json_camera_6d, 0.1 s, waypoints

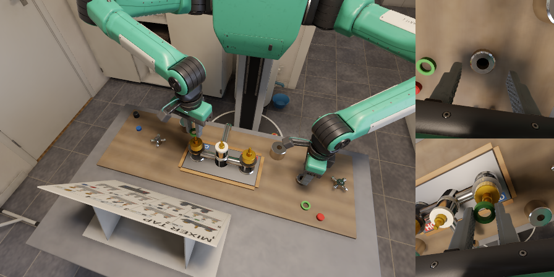R -42 -24 718, 4 60 80, -85 -40 34, 27. L 314 108 737, 4 59 80, 37 -76 54, 59. Base. Camera 730, -4 -59 -80
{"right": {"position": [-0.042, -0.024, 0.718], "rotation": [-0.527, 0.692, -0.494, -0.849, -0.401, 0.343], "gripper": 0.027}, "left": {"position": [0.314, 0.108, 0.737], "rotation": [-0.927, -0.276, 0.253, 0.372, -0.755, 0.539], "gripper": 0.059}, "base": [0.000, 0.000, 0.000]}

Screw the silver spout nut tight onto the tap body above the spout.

{"right": {"position": [-0.044, -0.026, 0.722], "rotation": [-0.516, 0.700, -0.494, -0.856, -0.394, 0.336], "gripper": 0.000}, "left": {"position": [0.314, 0.108, 0.737], "rotation": [-0.927, -0.276, 0.253, 0.372, -0.755, 0.539], "gripper": 0.059}, "base": [0.000, 0.000, 0.000]}
